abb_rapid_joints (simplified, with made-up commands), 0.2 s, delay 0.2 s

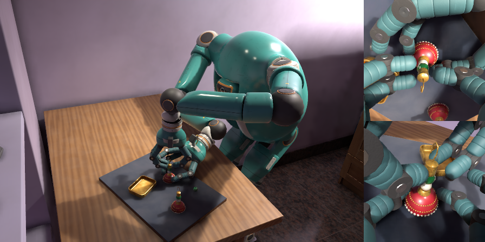R joints 84 -4 -67 77 -20 -80 155, 541 249 36, 91 24 -33, 32 -92 22, 47, tips 0 -25 145, 12 57 147, -12 21 148. L joints 107 73 -77 99 -85 83 -162, 539 246 61, 1 0 -100, -85 53 -1, 17, tips 0 17 129, 12 -16 131, -12 -16 131. Torso joints 372. Base. Camera 902 924 663, -44 -75 -49, -87 49 4
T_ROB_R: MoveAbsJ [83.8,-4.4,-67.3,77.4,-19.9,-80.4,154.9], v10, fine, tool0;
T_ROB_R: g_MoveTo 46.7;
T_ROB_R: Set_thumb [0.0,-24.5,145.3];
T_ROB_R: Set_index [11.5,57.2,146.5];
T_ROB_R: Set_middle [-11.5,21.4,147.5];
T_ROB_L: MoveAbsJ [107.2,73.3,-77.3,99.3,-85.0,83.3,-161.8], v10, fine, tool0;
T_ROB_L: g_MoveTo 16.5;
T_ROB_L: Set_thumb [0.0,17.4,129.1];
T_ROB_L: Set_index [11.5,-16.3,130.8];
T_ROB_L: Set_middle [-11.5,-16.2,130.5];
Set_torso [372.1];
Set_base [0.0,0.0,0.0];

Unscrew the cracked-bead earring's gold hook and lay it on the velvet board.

T_ROB_R: MoveAbsJ [83.7,-4.5,-67.4,77.2,-20.0,-80.2,155.1], v10, fine, tool0;
T_ROB_R: g_MoveTo 43.6;
T_ROB_R: Set_thumb [0.0,-23.1,144.3];
T_ROB_R: Set_index [11.5,57.5,146.5];
T_ROB_R: Set_middle [-11.5,18.7,146.8];
T_ROB_L: MoveAbsJ [108.4,73.0,-79.3,99.1,-84.6,82.3,-150.6], v40, fine, tool0;
T_ROB_L: g_MoveTo 3.8;
T_ROB_L: Set_thumb [0.0,11.0,129.1];
T_ROB_L: Set_index [11.5,-9.3,130.8];
T_ROB_L: Set_middle [-11.5,-9.2,130.6];
Set_torso [373.0];
